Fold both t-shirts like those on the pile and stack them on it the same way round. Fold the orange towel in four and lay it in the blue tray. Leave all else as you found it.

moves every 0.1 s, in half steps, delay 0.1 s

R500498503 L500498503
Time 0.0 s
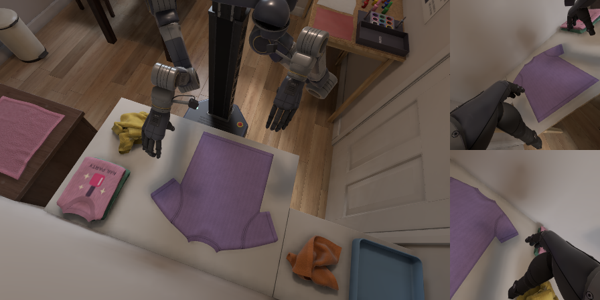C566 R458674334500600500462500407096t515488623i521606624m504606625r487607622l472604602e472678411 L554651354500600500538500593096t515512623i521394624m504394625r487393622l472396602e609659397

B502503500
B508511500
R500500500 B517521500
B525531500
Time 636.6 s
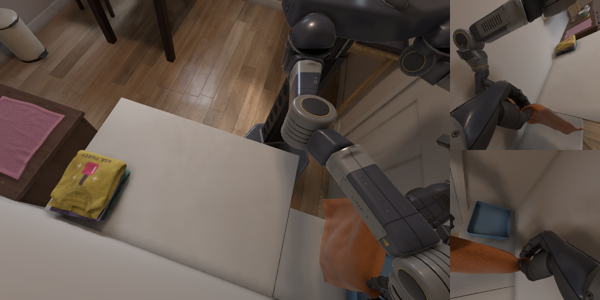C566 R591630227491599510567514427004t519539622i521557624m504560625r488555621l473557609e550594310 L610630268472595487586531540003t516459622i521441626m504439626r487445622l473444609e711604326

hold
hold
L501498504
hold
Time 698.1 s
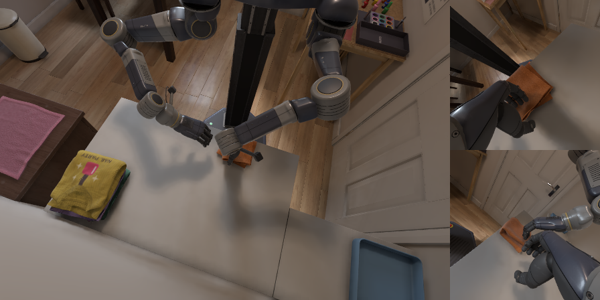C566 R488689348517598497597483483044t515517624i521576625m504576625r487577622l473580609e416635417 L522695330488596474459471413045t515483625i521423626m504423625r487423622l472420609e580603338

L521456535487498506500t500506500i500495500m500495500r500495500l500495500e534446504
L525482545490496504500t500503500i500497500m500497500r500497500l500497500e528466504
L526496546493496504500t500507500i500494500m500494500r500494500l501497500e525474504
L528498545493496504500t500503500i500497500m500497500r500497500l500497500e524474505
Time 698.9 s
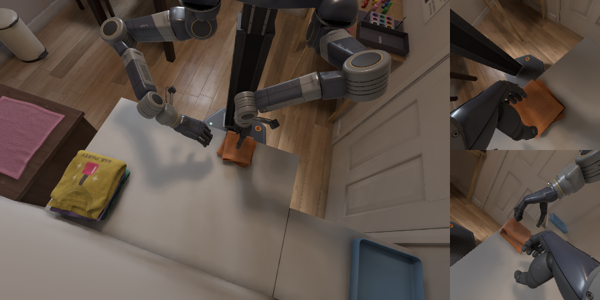C566 R488688348517598497597483483044t515517624i521576625m504576625r487577622l473580609e416635417 L531687347484590459466455417068t515495625i521411626m504412625r487411622l473410609e591589341

L528496548491494502500t500507500i500493500m500493500r501493500l500495498e523504498
L525498545493496504500e521508497
L514498528e514506498
L507498510l500499500
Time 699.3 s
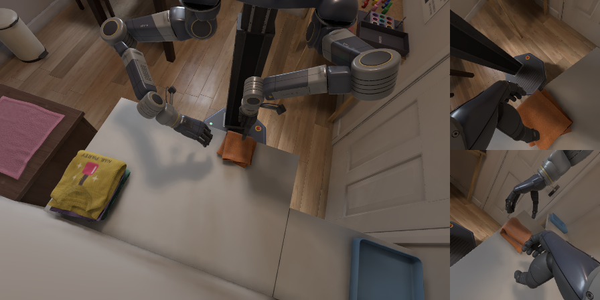C566 R488688348517598497597483483044t515517624i521576625m504576625r487577622l473580609e416635417 L536686356483587453469450419083t515502625i522404626m504404625r488404622l473404606e595589341

L501498501500498500500l500499500
hold
L501500501
hold
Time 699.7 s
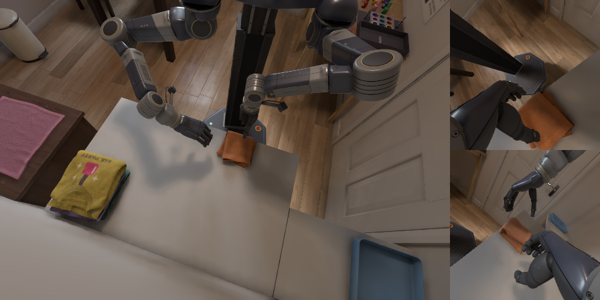C566 R488688348517598497597483483044t515517624i521576625m504576625r487577622l473580609e416635417 L536686357483587453470450419084t515503625i521403626m504404625r488403622l473403606e595589341

hold
hold
L501500501
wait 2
R526498496t500498500i500502500m500502500r500502500l500501500 L506510513494500503500t500501500m500499500l500499500
R549500488t500496500i500504500m500504500r500504500l500503500 L510520526490500504500r500499500
R560500486t500496500i500504500m500504500e505498446 L513524532490502504500
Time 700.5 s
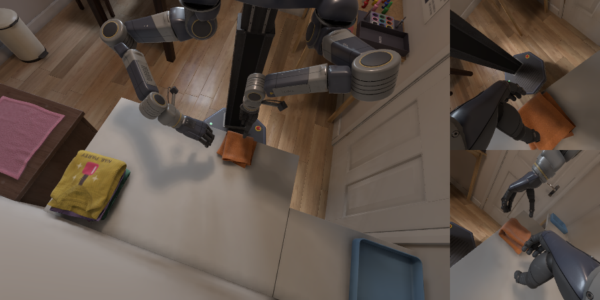C566 R493689346517598497597483483047t515516624i521578625m504578625r487579622l473581609e417635413 L537689359482584450471446421085t515504625i521403626m504403625r488403622l473403606e594589341

R560500486499498501500t500497500i500503500m500503500r500503500l500503500 L511524530490502504500t500501500i500499500m500499500r500499500l500499499
R557502486t500496500i500504500m500504500r500503500l500504500 L510526532490500504500e475516496
R557504486r500503500 L511524533488500505500i499499500m500499500r500499500e483530491
R557508486500500500500t500494500i500506500m500505500r500505500l500505500 L511524533488500505500l500499500
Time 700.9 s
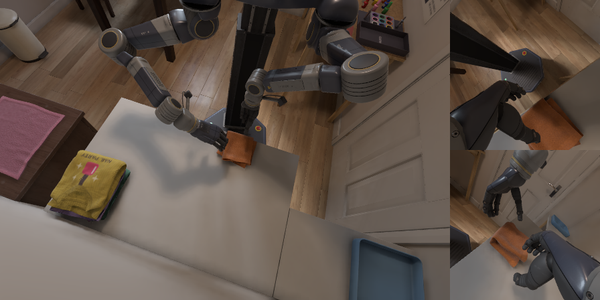C566 R505689343516599497597483484057t515511624i521583625m504583625r487583622l473586609e419635401 L539694365479579443472439426087t515504625i521402626m504402625r488402622l473402605e589593340

R556512487t500496500i500503500m500503500r500503500l500503500 L510522529491500505500
R550518490500498503500t500495500i500505500m500505500r500505500l500502500 L506514519494500503500
R541526492t500496500e519504456
R530538497500500503500
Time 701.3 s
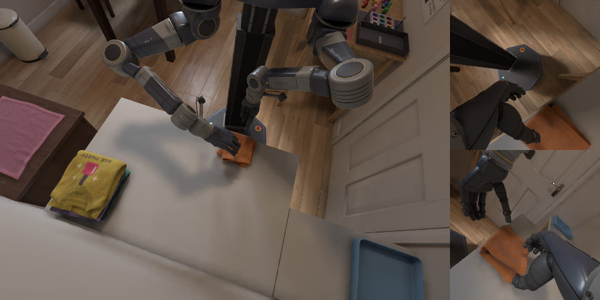C566 R516694340515599498598485485068t515505625i521588626m504589625r487589622l473589609e423636390 L540697369478576439473435429087t515505625i521402626m504402625r488402622l473401605e584596339

R518548499
R508542500
R504530502
R501522501
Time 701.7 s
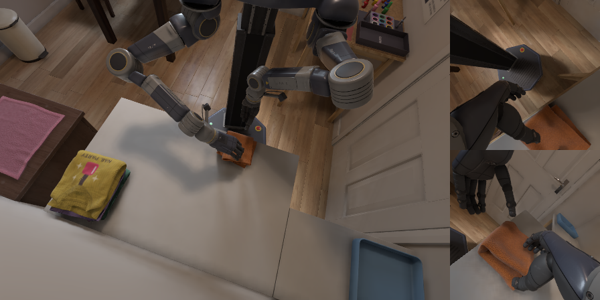C566 R518703340514599498598485484070t515504625i521589626m504589625r487590622l473589609e426641389 L540697369478576439473435429087t515505625i521402626m504402625r488402622l473401605e584596339

R501514501
R501506501
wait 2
R499500501r500498500
R496500501500502500500t501507500i500497500m500498500r500494500l500497500
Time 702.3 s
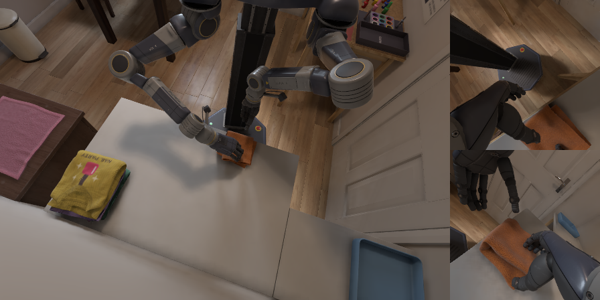C566 R518705340514599498598485484070t515504625i521589626m504589625r487589622l473589609e426642389 L540697369478576439473435429087t515505625i521402626m504402625r488402622l473401605e584596339

R496500501499504499500t501518499i500491500m500495499
R497500503t502528497i500485499m500491499l500497500
R497500503500502497500t502527495i500484498m500489499r500495500l500495500
R496500501500504497500t501515497i500488499m500489500r500490500l500490500
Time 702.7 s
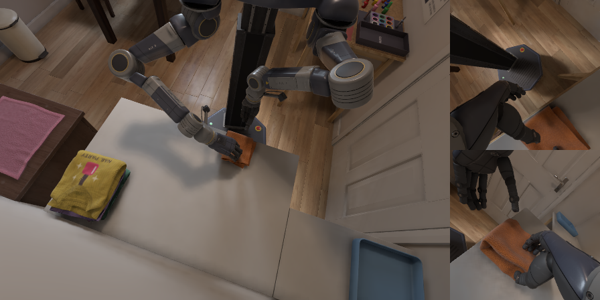C566 R517705340515599497597485483038t516527623i521577625m504582624r487584622l473585609e425643391 L540697369478576439473435429087t515505625i521402626m504402625r488402622l473401605e584596339

R496500501t499502500m500491500r500488500l499488500
R496498501499502499500t499496501m500494500r500491500
R496500501499502499500t499493502i500501500m500499500r500497500l500498500
R497500503500504497500t499489502i500504501m500502501r500503500l500503500
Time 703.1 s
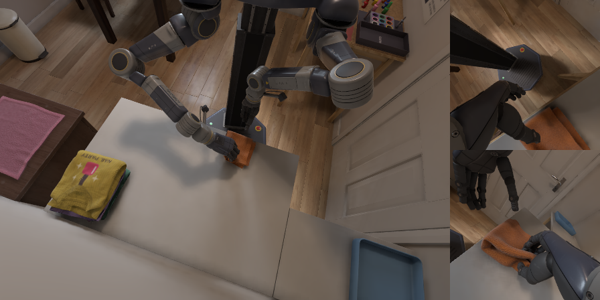C566 R516705340517598496597483480024t516532622i521569624m504572624r487571622l472573609e425644394 L540697369478576439473435429087t515505625i521402626m504402625r488402622l473401605e584596339

R497500503t499486502i500507501m500505501r500506500l500507500e497500506
R497500503499502499500i500507501r500506500e497498503
Ri500506500m500503500r500503500
Rt500496500m500502500
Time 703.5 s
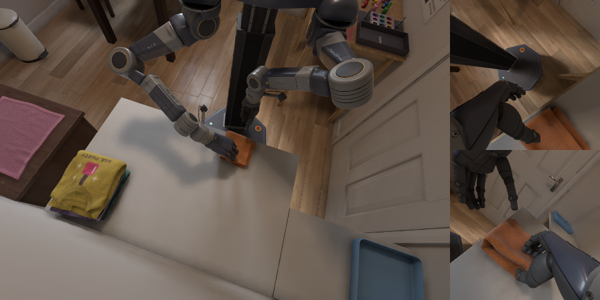C566 R515705340518598496596481479043t515519624i521576626m504577625r487577622l472579609e424644395 L540697369478576439473435429087t515505625i521402626m504402625r488402622l473401605e584596339

Rt500496500
hold
hold
R504500507
R506500516t500498501m500499500
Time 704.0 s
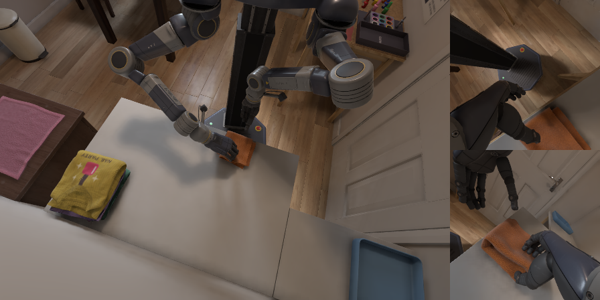C566 R515705340518598495596481479047t515516624i521579625m504578625r487578622l472580609e424644395 L540697369478576439473435429087t515505625i521402626m504402625r488402622l473401605e584596339

R508498520
R509498522t501503500i500499500r500496500l500495500
R509500522t501509499i500496500m500498500
R509500519t501509499r500496500 Lt500501500i500499500m500499500r500499500l500499500
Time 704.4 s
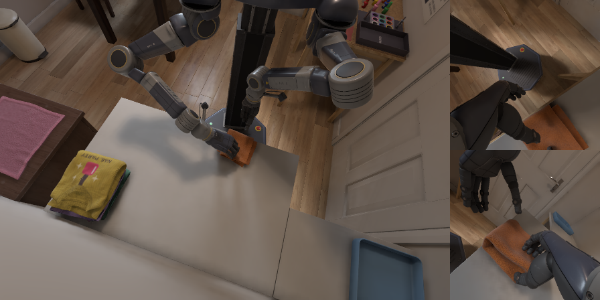C566 R517705344518598495596481479046t515517625i521578625m504578625r487575622l472577609e423643397 L540697369478576439473435429087t515505625i521402626m504402625r488402622l473401605e584596339

R509500519i500496500m500498500r500497500l500498500 L500504500
R508498517t500502500m500498500r500497500l500497500 L499510499499500501500t500501500i500499500m500498500r500498500
R505488512m500498500r500497500l500497500 L496512498496498501500
R501474507t500499500i500499500 L496512498496498501500t500501500i500499500l499497499
